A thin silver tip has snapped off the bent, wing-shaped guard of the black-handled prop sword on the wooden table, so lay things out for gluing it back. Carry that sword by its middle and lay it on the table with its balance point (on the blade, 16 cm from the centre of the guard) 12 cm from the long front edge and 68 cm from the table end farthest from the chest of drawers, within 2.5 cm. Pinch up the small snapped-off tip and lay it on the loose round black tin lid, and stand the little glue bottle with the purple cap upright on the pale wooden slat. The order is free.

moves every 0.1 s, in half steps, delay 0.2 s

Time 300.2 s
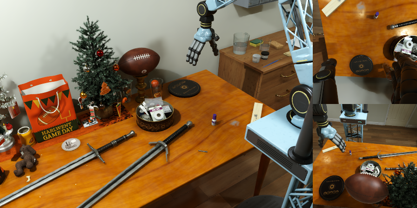C535 R566685635500600500415500447152t500408676i530590678m500590678r470590678e630561555

hold
Ri500503499r500503499
Ri500513494r500513494
Ri500521490r500521490
Ri500528482r500528482
Ri500521485r500521485
Ri500512490r500512490
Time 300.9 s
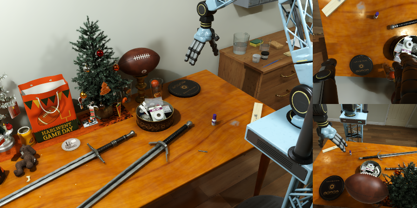C535 R566685635500600500415500447152t500408676i530611668m500590678r470611668e630561555

hold
Ri500508494r500508494
Ri500507494r500507494
R500506490500498500500t500504500m500497500
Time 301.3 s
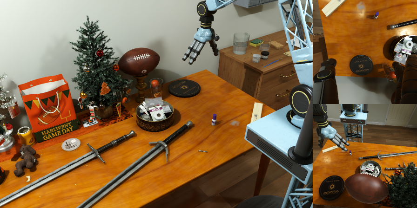C535 R566685635500600500415500447152t500407676i530619662m500590678r470619662e630561555

R499514475500496500500t500507500m500493500
R495526456500492500500t500510500m500490500
R493536435500486500500t500511500m500489500
R493546421500484500500t500510499m500489499
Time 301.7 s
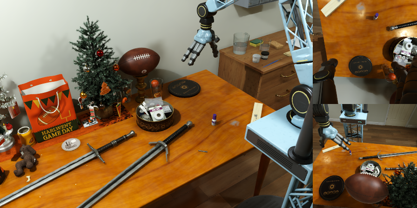C535 R566689629500600500418500443143t500416676i530625657m500581679r470625657e630560553

R493550410500482500500t500508499m500489499
R492554406500482500500t500507499m500490499
R492556406500480500500t500506500m500490500
R490554406500480500500t500507500m500489500
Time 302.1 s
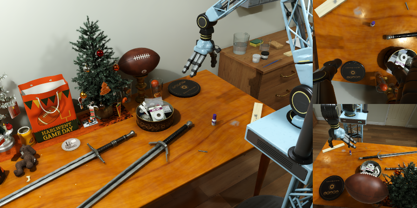C535 R564699610500600500425500433120t500425676i530625657m500568678r470625657e629558548

R492554406500480500500t500508500m500488500
R492554406498482500500t500508500m500488500
R492556406498482500500t500509500m500488500
R492554406498482500500t500509500m500488498
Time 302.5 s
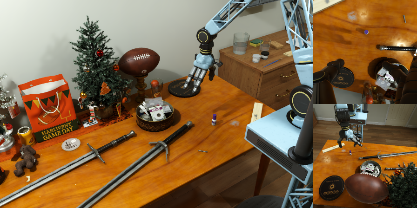C535 R562711591500600500435500424098t500433676i530625657m500555678r470625657e626557545

R492554404500480502500t500509500m500488492
R490554406500480502500t500509500m500488488
R490556406500480500500t500509500m500489485
R492556406500482500500t500509500m500490489
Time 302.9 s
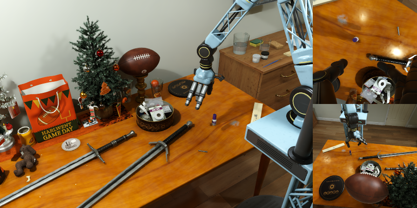C535 R561722572500600500447500416073t500443676i530625657m500539669r470625657e621557543

R492554404500482500500t500510497m500490494
R493554407498482500500t500511492m500490498
R492554406498480500500t500512487m500490500
R491554408500480500500t500511484m500495500
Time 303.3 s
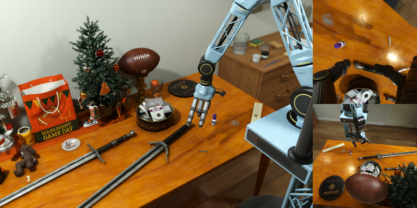C535 R559734552501600500458500409049t500455672i530625657m500527660r470625657e610560540

R491552408500482500500t500510488m500495500
R490550412500482502500t500509493
R493548419500484502500t500507498
R494538433500486500500t500506501
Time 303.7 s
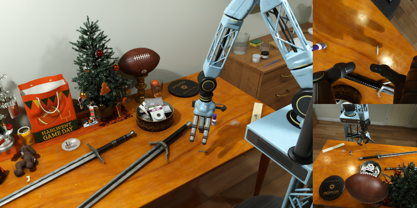C535 R557745534500600500471500404030t500468657i530625657m500521660r470625657e595565533

R496528450500490500500t500505501
R498516471t500506501
Rt500505500
R498500498500498500500t500501499m500499499
